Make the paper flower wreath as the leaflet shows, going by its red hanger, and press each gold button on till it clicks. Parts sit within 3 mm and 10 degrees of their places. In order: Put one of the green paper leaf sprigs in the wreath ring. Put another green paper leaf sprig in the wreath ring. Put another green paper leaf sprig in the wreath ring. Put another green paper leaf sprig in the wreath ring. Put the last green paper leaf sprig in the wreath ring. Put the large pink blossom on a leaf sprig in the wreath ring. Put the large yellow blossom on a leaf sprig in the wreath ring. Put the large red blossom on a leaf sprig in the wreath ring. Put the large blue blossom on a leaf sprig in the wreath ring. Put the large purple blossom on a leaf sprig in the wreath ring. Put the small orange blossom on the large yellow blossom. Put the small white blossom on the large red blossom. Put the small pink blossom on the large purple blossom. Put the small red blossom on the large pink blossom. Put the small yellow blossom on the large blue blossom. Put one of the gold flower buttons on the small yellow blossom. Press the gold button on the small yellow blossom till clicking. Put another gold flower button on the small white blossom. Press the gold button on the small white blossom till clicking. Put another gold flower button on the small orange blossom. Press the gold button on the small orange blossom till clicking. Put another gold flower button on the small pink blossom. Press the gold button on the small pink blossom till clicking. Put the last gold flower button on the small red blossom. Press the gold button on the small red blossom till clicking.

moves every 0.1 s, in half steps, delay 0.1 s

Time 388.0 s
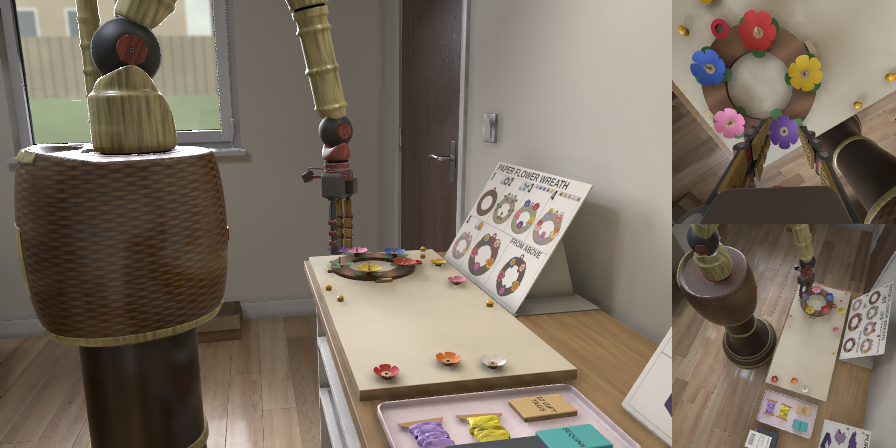C513 R499590584500600499464499407047e470421567

hold
hold
hold
hold
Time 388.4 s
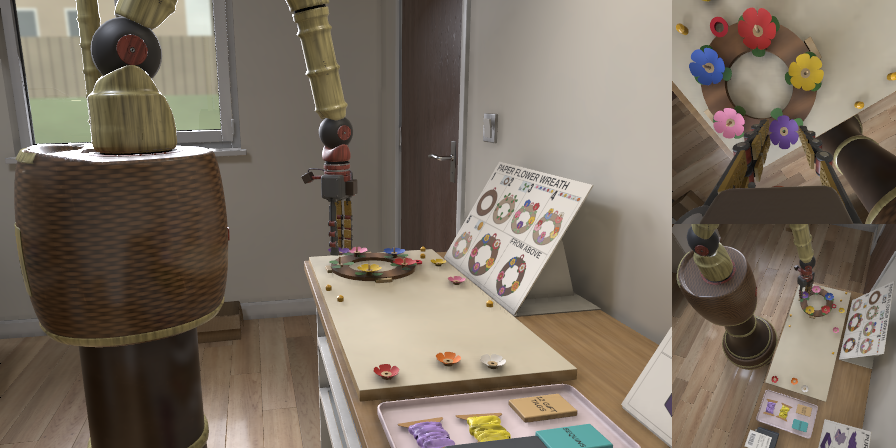C513 R499591584500600500464500407047e470422568

R502498497
hold
R501500496
hold
R499500497500498500500
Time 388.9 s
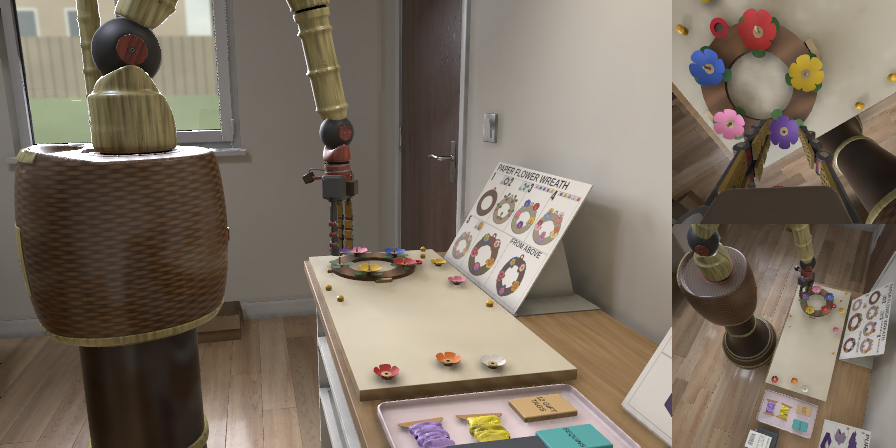C513 R500591584500600500464500407047e470422567

R499504497
R498512499
R498516499
R499518497
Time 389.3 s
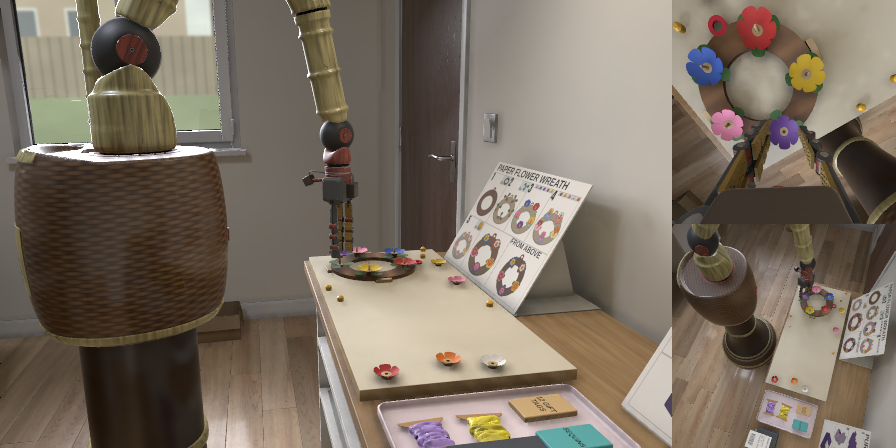C513 R500593584500600500464500407047e471424568

R499516497501500498517
hold
hold
hold
